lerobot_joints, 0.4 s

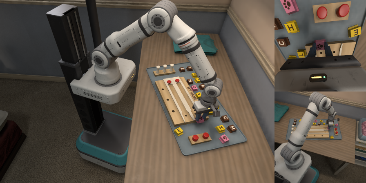R joints 6 43 97 0 40 50, 626 -58 54, 0 0 -100, -83 -56 0, 27. Torso joints 479. Base. Camera 512 -708 826, -25 66 -71, 93 36 1
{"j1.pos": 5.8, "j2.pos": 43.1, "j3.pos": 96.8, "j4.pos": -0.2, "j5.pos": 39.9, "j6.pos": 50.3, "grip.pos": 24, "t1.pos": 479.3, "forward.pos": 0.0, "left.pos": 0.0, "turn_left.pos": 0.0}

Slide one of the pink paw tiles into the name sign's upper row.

{"j1.pos": 2.6, "j2.pos": 41.4, "j3.pos": 101.9, "j4.pos": 0.1, "j5.pos": 36.7, "j6.pos": 53.2, "grip.pos": 15, "t1.pos": 479.2, "forward.pos": 0.2, "left.pos": 0.0, "turn_left.pos": 0.0}
